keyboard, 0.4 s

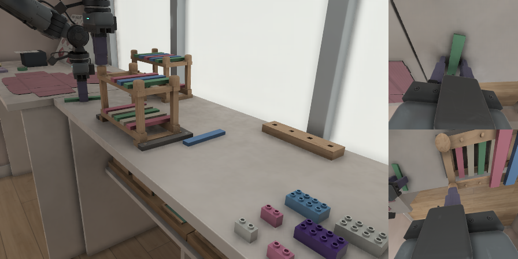R -252 134 848, 0 100 0, 61 0 -79, 0. L -388 295 1052, 0 100 0, 39 0 -92, 38. Base. Camera 308, 1 36 93, 100 -2 0

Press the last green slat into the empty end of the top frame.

L> x38
